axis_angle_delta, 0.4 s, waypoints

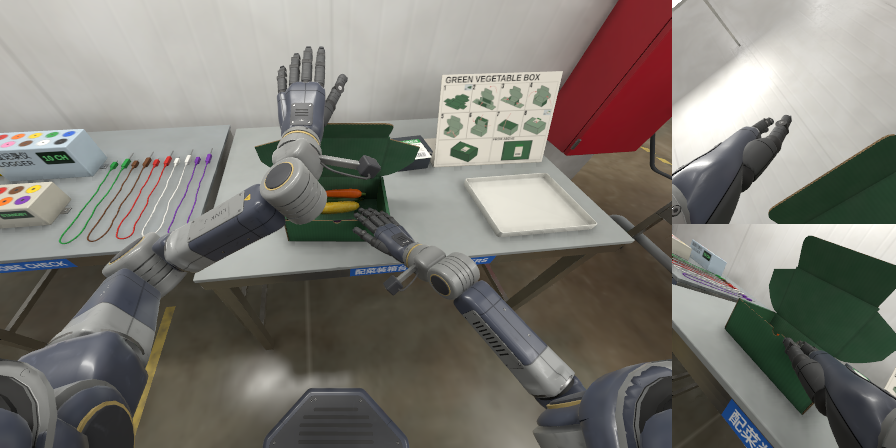R 485 -96 35, 32 29 -90, 82 41 41, 30, tips 56 104 75, 26 144 96, 4 154 102, -18 145 97, -40 123 85. L 590 38 353, 86 -1 -51, -51 0 -86, 32, tips 64 -97 79, 27 -142 99, 4 -146 110, -17 -135 107, -41 -113 95. Base. Head 0 50. Camera 109 0 589, 64 0 -77, 0 -100 0

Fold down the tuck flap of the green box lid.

right position: -0.1 -0.1 -0.5; rotation: 0.42 0.88 -0.21 1.5; gripper: 2.9; thumb: 0.0 0.0 0.0; index: 0.0 0.0 0.0; middle: 0.0 0.0 0.1; ring: 0.0 0.0 0.0; little: -0.1 -0.4 0.4
left position: 0.0 0.0 -1.2; rotation: 0.37 0.11 -0.92 2.7; gripper: 2.9; thumb: -0.8 -0.7 -0.5; index: 0.0 -0.1 -0.2; middle: 0.0 -0.7 -0.8; ring: 0.0 -1.0 -1.0; little: 0.1 -1.0 -0.9
base: 0.0 0.0 0.0
head: 0.0 -0.1
